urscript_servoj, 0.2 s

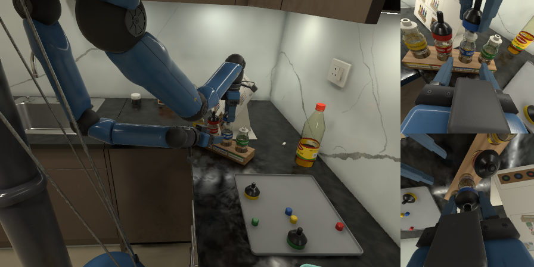R joints -15 41 69 0 -109 -126, 639 -66 178, 0 0 -100, 63 78 0, 53. L joints -50 5 86 -65 -57 75, 538 -72 118, 94 5 -34, 6 -100 1, 64. Torso joints 776. Base. Camera -138 -650 616, 63 61 -48, 71 -70 5
servoj([-0.2611, 0.7147, 1.1961, 0.0033, -1.9064, -2.2009]) # right
rq_move(111) # right
servoj([-0.8776, 0.0935, 1.5057, -1.1308, -0.9884, 1.3020]) # left
rq_move(81) # left
set_torso([0.776])
set_base([0.000, 0.000, 0.0000])

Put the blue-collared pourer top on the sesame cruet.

servoj([-0.2601, 0.7105, 1.1890, 0.0037, -1.8955, -2.2008]) # right
rq_move(127) # right
servoj([-0.8676, 0.1197, 1.4650, -1.1351, -0.9849, 1.3072]) # left
set_base([0.000, 0.000, -0.0003])
